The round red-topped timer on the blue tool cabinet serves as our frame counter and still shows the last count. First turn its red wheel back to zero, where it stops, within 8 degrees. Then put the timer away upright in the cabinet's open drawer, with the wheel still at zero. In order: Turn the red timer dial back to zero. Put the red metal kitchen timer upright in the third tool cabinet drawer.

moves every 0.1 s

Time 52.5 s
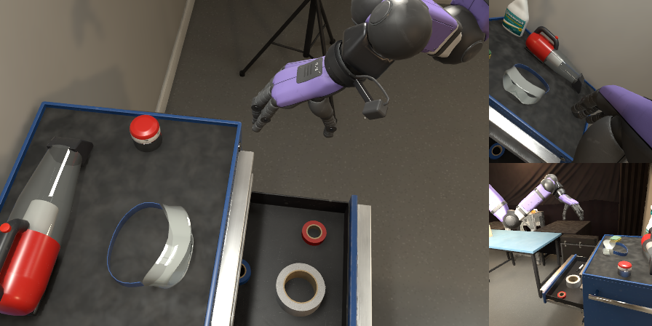C557 R517655368501600500401501511093t515490622i521603619m504605623r487605619l472601598e587647413

hold
Rm500499500
Ri498500500m500485501r500493502l500498501
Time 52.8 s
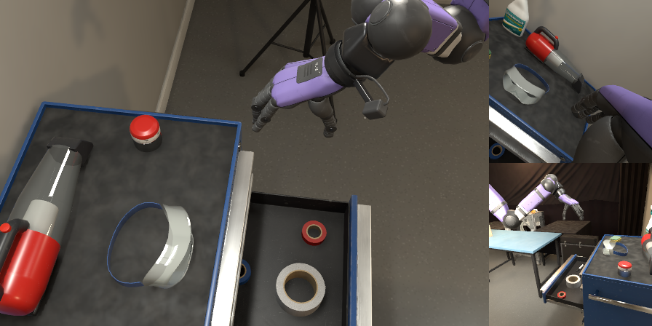C557 R517655368501600500401501511093t515490622i521603619m504605623r487605619l472601598e587647413

Ri496500500m500461494r500464501l501481507
Ri495500500m501443477r501442485l504457503
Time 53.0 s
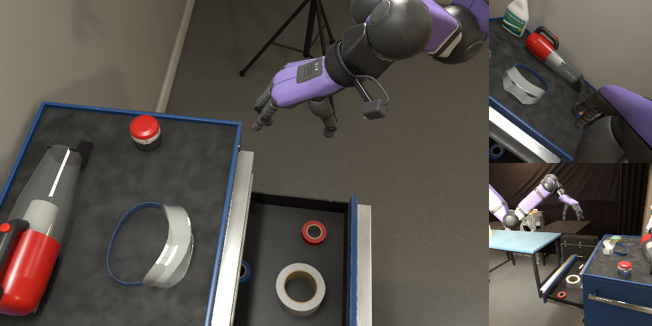C557 R517655368501600500401501511085t515490622i518603619m504576621r487581622l472589604e587647413

Rm502451466r503441464l509441481
Rm502473472r504464463l509454467
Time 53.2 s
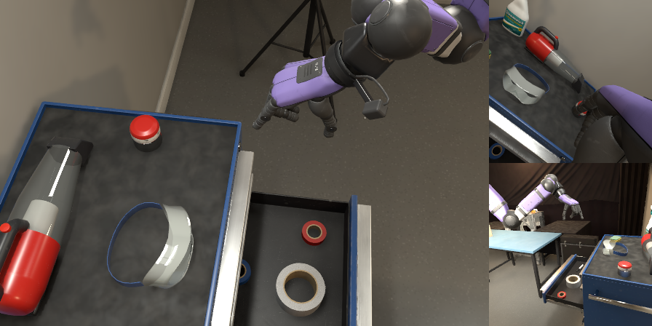C557 R517655368501600500401501511068t515490622i516603619m505542597r490539597l478545594e587647413

Rr502486474
Rm501497494l503495489
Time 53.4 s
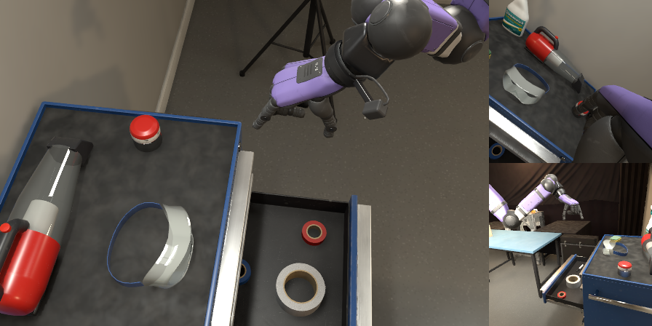C557 R517655368501600500401501511065t515490622i516603619m506537589r491532582l481534574e587647413

Rt500501500i500499500r501499495l502498495
R500500498499500499500t500504501i500496501r501499496l501499497
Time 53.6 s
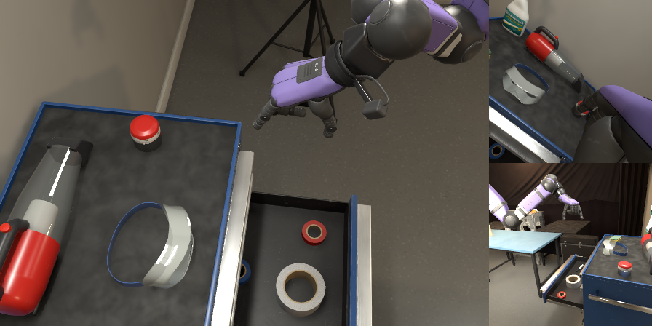C557 R517655368501600500401501511064t515491622i516602619m507536587r491532580l482533572e587647413

R499500495496500498500t500517502i500486503m500499497r500498496l501499496
R497500489492501497500t500505501i500497501m500500499r500500498l501500499
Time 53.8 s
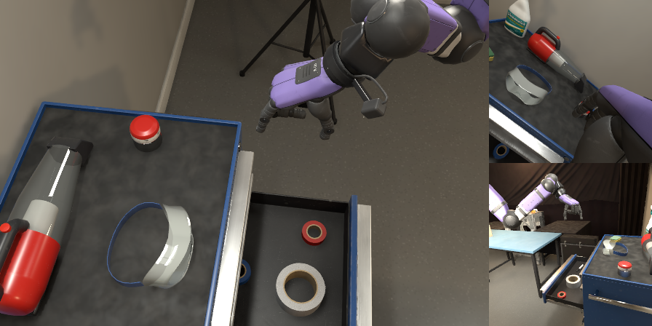C557 R517655367502600498401502511056t515496623i516597620m507536586r492531578l482532571e587647413

R495500483488502495500t500515501i500488502m500499497r500499497l501499497
R492498478485503495500t500494499i500506499m500500501r500501500l500500501
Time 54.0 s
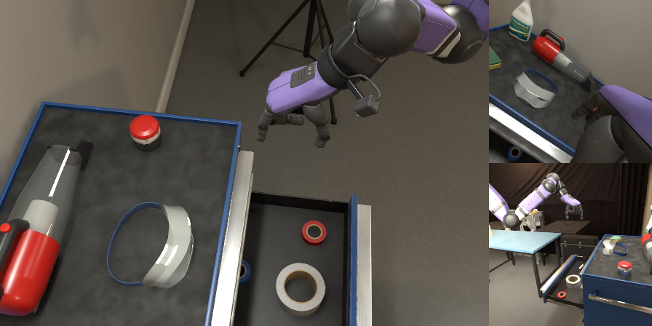C557 R516655362507599487401508513044t515504624i516591622m507536585r492531577l482532569e587647413

R489495478483503496500t500504500i500496501m500500499r500500499l501500499
R486493479482504497500t500492498i500507498m500501502r500501501l500501502
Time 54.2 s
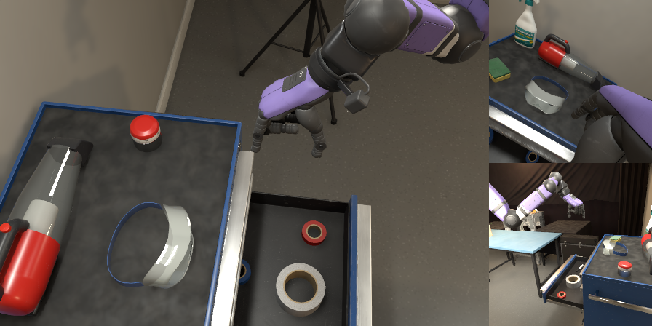C557 R513654357509596474402513514048t515502624i516593621m507536585r492531577l482532569e586646412

R483491482482505499500t500493498i500505498
R480489485482506500500
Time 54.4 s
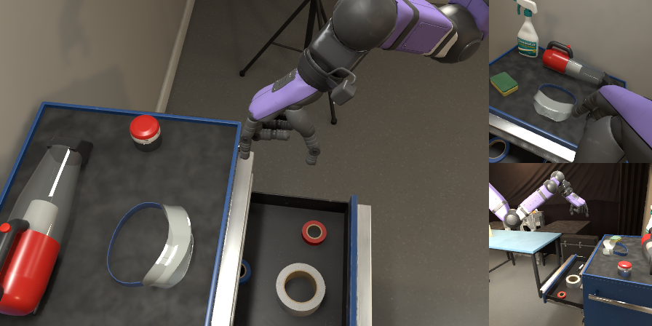C557 R510652354509593465402516516054t515498622i516597620m507536586r492532578l482532570e586646412

R477488488483507501500i500503500
R474487492483508503500t500499500
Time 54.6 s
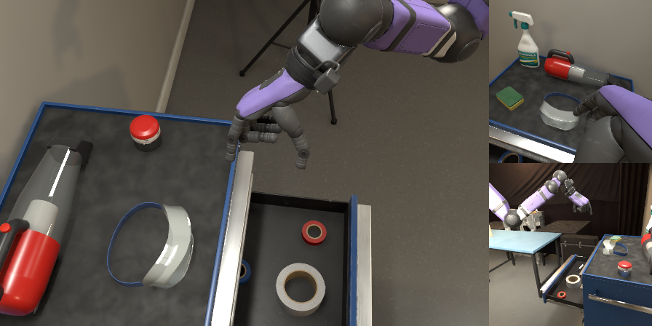C557 R504649350506587450403518519059t515494622i516600620m507536587r492532578l481533571e585646412

R472486496484509504500
R471486502485510505500
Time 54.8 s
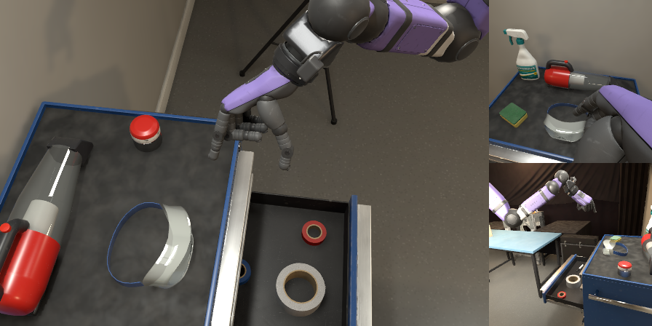C557 R498646348500580441404518524059t515494622i516600620m507536587r492532578l481533571e584645412

R469486506486511506500e500500500
R468488513488513506500e501500497
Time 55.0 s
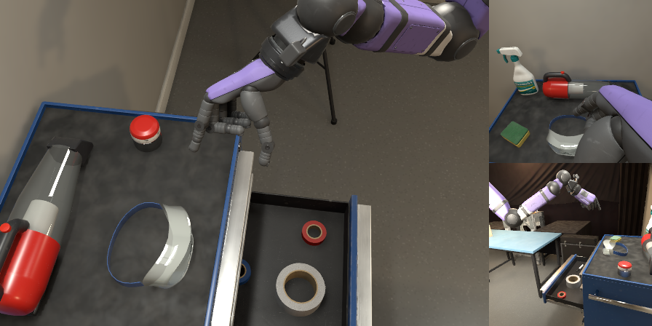C557 R491643349492574433406517530059t515494622i516600620m507536587r492532578l481533571e584645413

R468489517489514506500
R468491524491515507500
